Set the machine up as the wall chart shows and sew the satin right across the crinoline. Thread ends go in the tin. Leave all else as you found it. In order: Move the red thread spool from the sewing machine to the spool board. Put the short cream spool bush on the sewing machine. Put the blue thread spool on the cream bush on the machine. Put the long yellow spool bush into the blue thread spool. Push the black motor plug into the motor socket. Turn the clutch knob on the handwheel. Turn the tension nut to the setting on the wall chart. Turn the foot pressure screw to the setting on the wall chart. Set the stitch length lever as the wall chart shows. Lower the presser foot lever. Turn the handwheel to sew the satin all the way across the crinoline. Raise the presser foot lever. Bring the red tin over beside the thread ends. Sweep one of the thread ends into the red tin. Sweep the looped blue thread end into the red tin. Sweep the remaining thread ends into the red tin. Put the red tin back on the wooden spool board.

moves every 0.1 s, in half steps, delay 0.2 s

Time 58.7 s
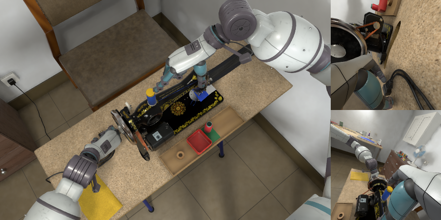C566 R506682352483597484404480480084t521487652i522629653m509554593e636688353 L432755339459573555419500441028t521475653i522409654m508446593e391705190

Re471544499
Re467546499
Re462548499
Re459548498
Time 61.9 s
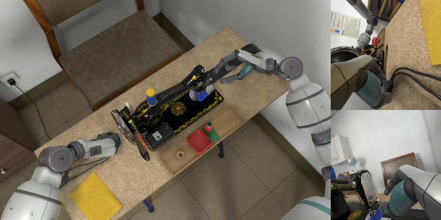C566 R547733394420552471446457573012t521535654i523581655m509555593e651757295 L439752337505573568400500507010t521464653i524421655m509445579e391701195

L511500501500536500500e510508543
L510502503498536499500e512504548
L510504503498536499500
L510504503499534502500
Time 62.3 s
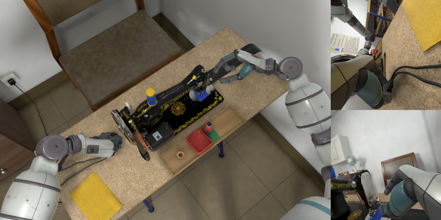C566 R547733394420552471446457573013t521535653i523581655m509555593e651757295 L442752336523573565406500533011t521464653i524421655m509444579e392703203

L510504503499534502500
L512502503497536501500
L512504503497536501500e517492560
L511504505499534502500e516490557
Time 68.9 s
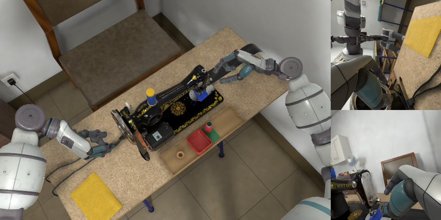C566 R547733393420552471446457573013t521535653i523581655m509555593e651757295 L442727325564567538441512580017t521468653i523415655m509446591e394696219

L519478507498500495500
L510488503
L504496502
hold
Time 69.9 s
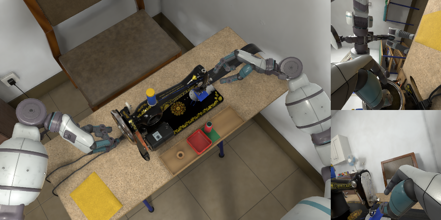C566 R547733394420552471446457573013t521535653i523581655m509555593e651757295 L447720327568564536442517579017t521468653i523415655m509446592e395695221

L517500511t500497500i501505500
L515500510t500497500i501505500
L512500508502500501500e502494505
L507500504513500509500t500496500e494488490
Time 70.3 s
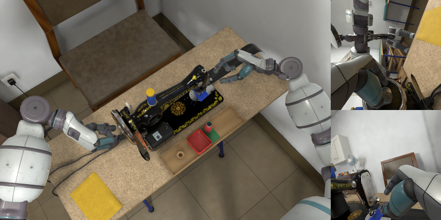C566 R547733394420552471446457573013t521535653i523581655m509555593e651757295 L451720329568564536441517579010t521464653i523421655m509446592e396695224

R498500499 L509500500525500517500t499497499i500504499e487488476
R480504495 L510500498530500521500t500489497i502513496m500500497e485490466
R464506491 L510500498531500522500t500481494i503521493m500501496e485488466
R462510490 L509502500531500522500
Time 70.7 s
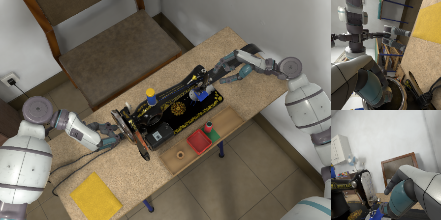C566 R546733393420552471446457573013t521535653i523581655m509555593e651757295 L451720330564564542441506580006t523461653i524424655m509446592e395694221

R473512491 L509502500531500524500t500483494i503519493m500500496
R487508496 L509502500531500524500t500485495i503517494m500500496
L509502500531500522500t499488496i502514495m500500496
L509502500531500522500t499490497i501513496m500500496e489490463
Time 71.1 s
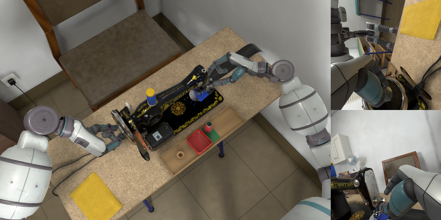C566 R539735391420552471446457573013t521535653i523581655m509555593e648758295 L452720329553563557442477578003t524459653i524425655m509446588e392692213

L509502500531502522500t499491497i501512496m500500496
L509502500531502522500i501511496m500500496
L509502500530500521500m500499497
L508504502530500521500m500499498
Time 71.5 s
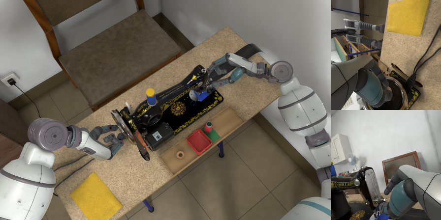C566 R539735391420552471446457573013t521535653i523581655m509555593e648759295 L452721329543556571448451570003t524459653i525425655m509446583e389690205

L508504502531500522500t499489497i502513496m500498498
L508504502531500522500t499486496i502516495e494498462
L506504501531500522500
L508504502531500524500
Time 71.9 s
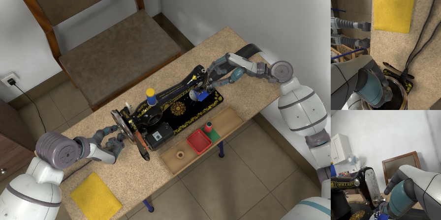C566 R539735391420552471446457573013t521535653i523581655m509555593e648759295 L452721329534545582458429556004t524459652i525425654m509445579e388691196

L509504500531502524500t500488497i502515495
L508504502531502522500t499489497i502513496
L508504502530500521500t498490497i501512496
L506502501518500513500t498492497i501510496
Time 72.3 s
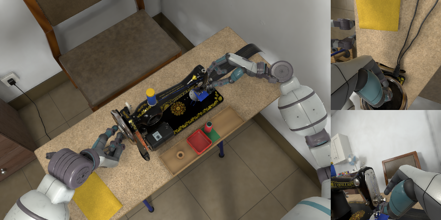C566 R539735391420552471446457573013t521535653i523581655m509555593e648759295 L452721329528533590471413540004t524459653i524426655m509444578e388692189

Lt498493498i501509497
L507498504i501508498
Lt498490497i501511497
Rt500502500i500499500 Lt498489497i502512496
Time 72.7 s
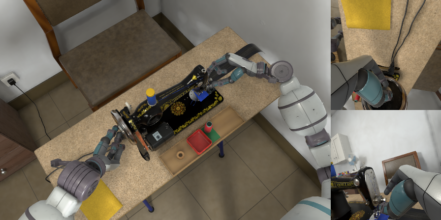C566 R539735391420552471446457573013t521535653i523581655m509555593e648759295 L452722329525521595482405526004t524460653i524426654m509444578e388693184

Rt500506500i500496500 Lt498493498i501507497m500500502
Lt498500499i500499499m500502508
Rt500505500i500496500 Lt497505500i499493500m500503510
Rt500505500i501496500 Lt497507501i499493501m499501510
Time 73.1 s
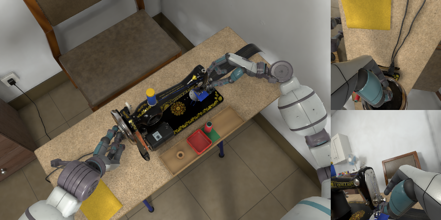C566 R539735391420552471446457573010t522537653i523580655m509555593e648759295 L452722329525521595482405526004t524459653i524426654m509444579e388693185

Rt500505500i501496500 Lt496508501i498492501
Rt500499500i501496500 Li498493501m500499504
Rt500499499i500496500 Lt495508501i499496500m500500503
Ri500496500 Lt494508502i500501500m500500502
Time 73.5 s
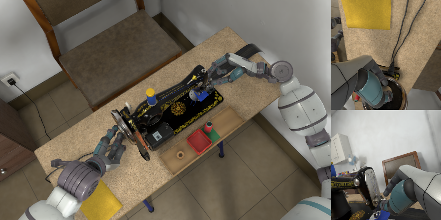C566 R539735391420552471446457573003t522542654i524575655m509555593e648759295 L452721329525520595482405525008t525461652i523419655m508446590e388694185

Ri500496500 Lt493509502
Ri501496500 Lt493507501
Rt500502500i500499500
Rt500505499i501495498m500500498 L502500501t498499500i500502500
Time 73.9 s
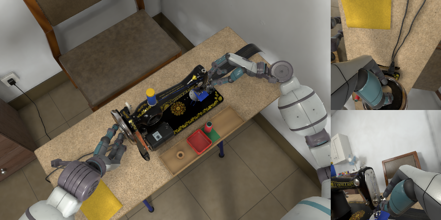C566 R539735391420552471446457573002t522541653i524571655m509555593e648759295 L453721329525520595481405525016t522468654i523417655m508446593e388694185

Rt501508498i501492497m500499496 Lt499498500
R500500500496500498500t500508498 L499500497t500497500
R499500502478498491500t500509498i501491497m500500496 L482500487t500496499i500503499
R497500505457496483500m500500496 L465500476498498499500t501495499
R497500505449496482500t501508498m500500496 L460496482490490493500t502496499i500501500
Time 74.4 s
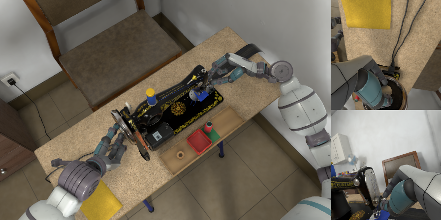C566 R539735391420552470446458573000t522542653i524570655m509554590e649758295 L453721329525520595482405525018t518470654i523417655m508446593e388694184

R499502506447498481500m500500496 L465492498479480488500t503498500i500499501
R499504506448498479500 L475490514471474486500i500499500e496476545
R497504505448500479500i501492497m500500496 L481488524468470484500
R498504504448502479500 L483486530466466483500
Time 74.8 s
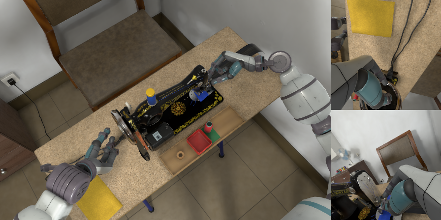C566 R539735391427547450441494581000t520543653i524570655m509554585e655747306 L445721325519526595475408531012t520465653i523419655m508446593e387691181

R498504504450504480500t502507498m500500496 L481488531462464481500
R499504502450506480500 L481486531462464481500
R500506500448506479500 L480484532462464481500
R500506500449506477500i501493498m500501499 L480486532462464481500
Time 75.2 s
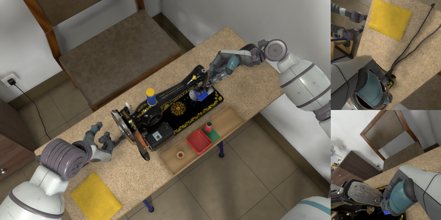C566 R538736392433535435444534576000t521544653i525569654m509554581e656736317 L440719331501549587454423544012t521465653i523419654m508446593e387687196

R500504500452508476500i501492498 L479486534462466481500e515472579
R499504497452510476500m500501499 L479488534462466481500e518470578
R500504496452510476500 L477488533462464481500
R500502496452512474500 L477490533462464481500
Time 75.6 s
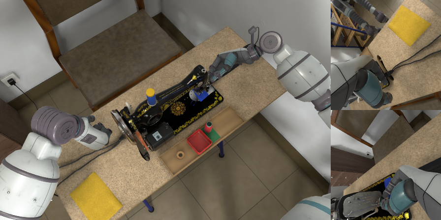C566 R539736392433519428457569558000t522544652i524570655m509555579e654729324 L434717337489572568432444548012t521465653i523419654m508446593e390682213

R501500494453512473500 L479488534464464482500
R501500494454512471500 L484492532464464482500
R501500494456512472500 L487496531464464482500
R501498494457514470500 L491498531464464482500e534486568
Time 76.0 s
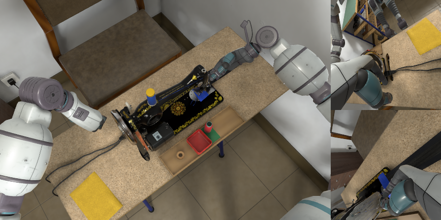C566 R539737392428505431477592531000t522545652i524570655m509556578e652725329 L429716343487590541414469540012t521465653i523419654m508446593e395678229

R500496491457512470500 L496502531464464482500
R499496493458510468500 L503506530463466484500
R499494493458506468500 L510512529464466482500
R498494495458500468500 L521516530464464482500
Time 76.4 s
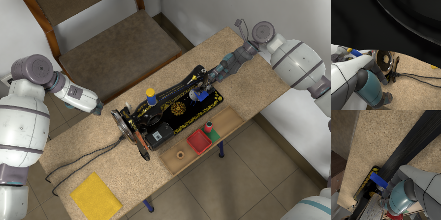C566 R539737392421500438501600499000t522545652i524570655m509556578e650721333 L428716349494599511402491520012t521465653i523419654m508446593e403675244

R496494494458498468500t499504499e456478539 L531522528464464482500
R496492494458498468500e464462540 L543528526466464483500
R496490494460498472500e466462537 L551534523466466483500
R495490496475496483500e475476523 L553536524464466482500
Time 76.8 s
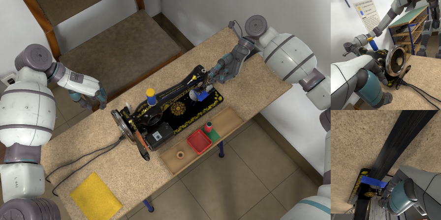C566 R539737392419500441524591467000t523545652i524570655m509556578e642718339 L433719355509598482401508493012t521465653i523419654m508446593e413678258

L556538523464464482500
L556538521464464482500e527536518
Rt498504499 L555536520465464481500
L553536519467466481500
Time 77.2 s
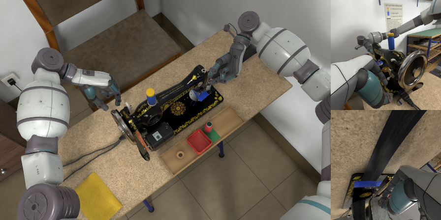C566 R539738392419500441537578450000t523545652i524571655m509556578e638713344 L445727360529587461408515464012t521465653i523419654m508446593e421686266

L549536518469468482500
L537526511478476487500
L522516506486484493500
L513506502493490496500
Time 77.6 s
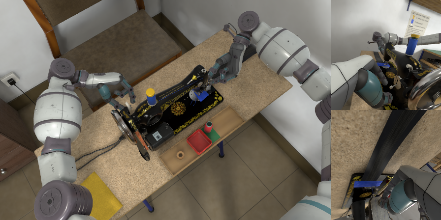C566 R539738392420501441537578450000t523545652i524571655m509556578e638712345 L458734364552569450423513438012t521465653i523419654m508446593e426695268

L507502499
L501500498501498498500
hold
hold
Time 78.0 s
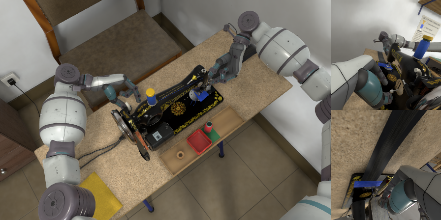C566 R539738392420501441537578450000t523545652i524571655m509556578e638712345 L462736365558563449428511431012t521465653i523419654m508446593e427698267

hold
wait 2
L500496496
hold
Rt497504499i502490497
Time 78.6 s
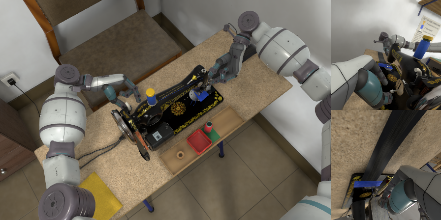C566 R539738392420501441537578450000t523545652i524571655m509556578e638712345 L461737365559563449429511431012t521465653i523419654m508446593e427698267

hold
hold
Rt498502499i500495498 L509508495
Rt501500500i499500500 L520518492
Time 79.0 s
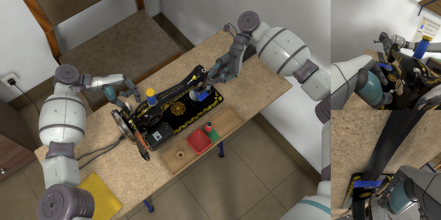C566 R539738392420501441537578450000t522545653i525571655m509556578e638712345 L461736365559563449429511431012t521465653i523419654m508446593e426698267

Ri499500500 L522522491e493510488
R497492496t501499500i500501500 L521520490
R504496502t500498500 L516516490
R513498509i500499499e505486503 L512516488
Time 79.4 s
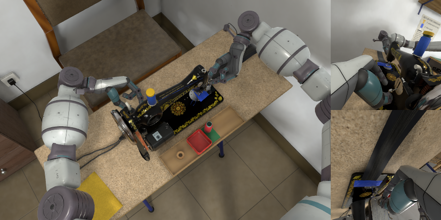C566 R539737392420500440537579451000t523545653i524573656m509556578e638712345 L465740364559563449428511431012t521465653i523419654m508446593e425700265

R521498517t500495500i500502499m500500501e508476506 L507512490
R522498518t499491500i499508498m500500502e506482505 L507510490
R518500513t499490501i498510499m500499509 L505506494
R510500507i499507500m500499506
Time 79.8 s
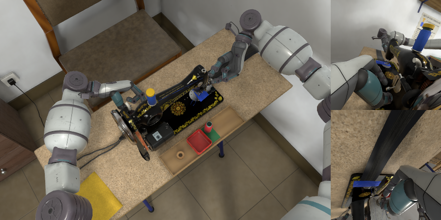C566 R542737394420500440537579451003t523542653i524575655m509556579e638710345 L467743361559563449428511431012t521465653i523419654m508446593e424703262

R503500504t499497500m500500507
Rm500500503
R500500500i500499500
Rm500500503
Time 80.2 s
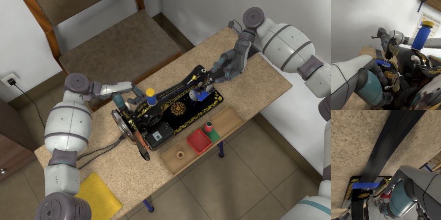C566 R544736396420500440536579451016t522533653i523584655m509555586e639709346 L468744361559563449428511431012t521465653i523419654m508446593e423704262

hold
Rm500500503
Rm499500503 L501502503
hold
hold
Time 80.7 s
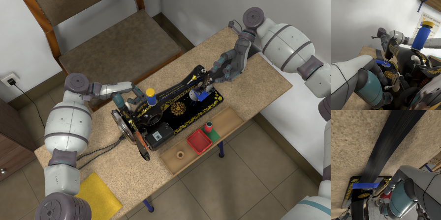C566 R544736396420500440536579451015t521533653i523584655m509555591e639709346 L468744361559563449429511431012t521465653i523419654m508446593e423704262

hold
R505482504537498502500
R507464508574492508500
R508446506589486508500
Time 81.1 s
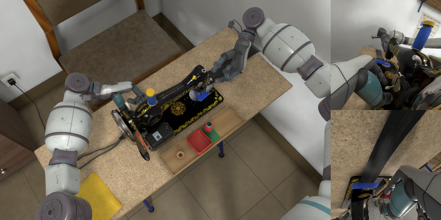C566 R544736396420500440537579451015t521533653i523584655m508554593e639709346 L468744361559563449429511431012t521465653i523419654m508446593e423704262

R505440504590484507500
R498434504589478506500
R495432502587474505500
R489432499586468507500e556442472
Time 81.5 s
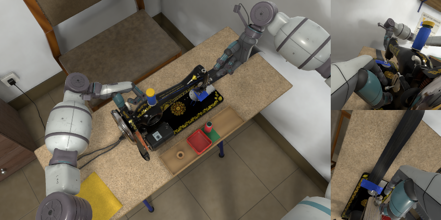C566 R546728397425532443534594508015t521533653i523584655m508554593e654697341 L468744361559563449429511431012t521465653i523419654m508446593e423704262

R485432495584464506500e549446473
R479434492581460504500e538460476
R474440489577454502500e529466481
R468448489575450501500
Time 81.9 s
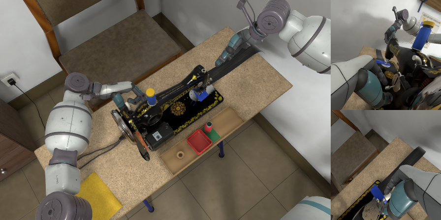C566 R544715397436563456521569570015t521533653i523584655m508554593e665686336 L468744361559563449429512431012t521465653i523419654m508446593e424703262

R465454485572446500500
R465462481568442498500
R465470481563438495500
R465480481557434492500
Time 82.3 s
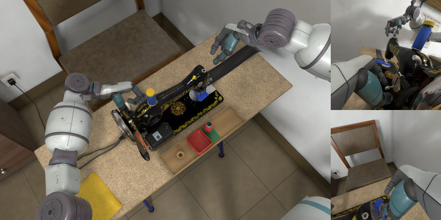C566 R538705396450583476488520597015t521533653i523584655m508554593e670681333 L468744361559563449429511431012t521465653i523419654m508446593e424704262

R463488480553432492500
R466496479547430490500
R469500481542428487500
R474502485534428485500
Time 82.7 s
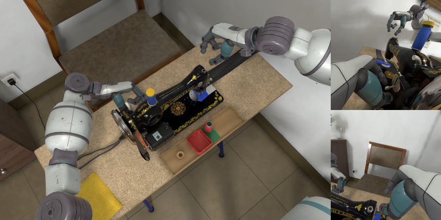C566 R531700392463593494442482580015t521533653i523584655m508554593e671681332 L468744361559563449429511431012t521465653i523419654m508446593e424703262

R476506486529430483500e455528532
R483512489520450487500
R494518495507478495500
R501516498
